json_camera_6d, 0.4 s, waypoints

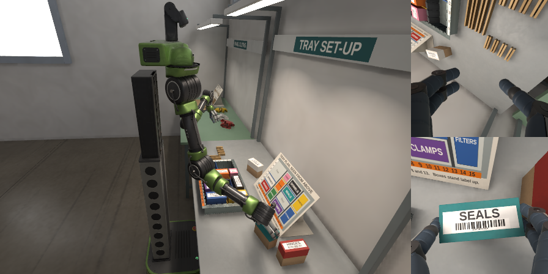R 307 440 1007, 44 70 56, 39 41 -82, 110, tips 0 -63 145, 12 64 146, -12 64 147. L 83 -140 1746, 37 93 4, -30 7 95, 59, tips 0 39 145, 12 -38 147, -12 -38 146. Base. Camera 1791, 2 -89 -45
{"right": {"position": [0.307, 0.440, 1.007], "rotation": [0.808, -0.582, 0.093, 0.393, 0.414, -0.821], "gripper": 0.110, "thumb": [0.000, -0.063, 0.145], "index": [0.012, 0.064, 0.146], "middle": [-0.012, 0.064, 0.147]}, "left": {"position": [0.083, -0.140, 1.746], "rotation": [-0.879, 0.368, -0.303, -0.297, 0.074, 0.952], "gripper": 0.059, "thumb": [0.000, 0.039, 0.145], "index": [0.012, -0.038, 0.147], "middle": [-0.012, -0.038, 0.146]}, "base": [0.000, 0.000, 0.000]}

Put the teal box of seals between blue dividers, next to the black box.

{"right": {"position": [0.308, 0.356, 0.976], "rotation": [0.796, -0.605, 0.007, 0.282, 0.361, -0.889], "gripper": 0.095, "thumb": [0.000, -0.041, 0.147], "index": [0.012, 0.044, 0.148], "middle": [-0.012, 0.045, 0.149]}, "left": {"position": [0.083, -0.140, 1.746], "rotation": [-0.879, 0.369, -0.303, -0.297, 0.073, 0.952], "gripper": 0.060, "thumb": [0.000, 0.039, 0.145], "index": [0.012, -0.038, 0.147], "middle": [-0.012, -0.038, 0.146]}, "base": [0.000, 0.000, 0.000]}
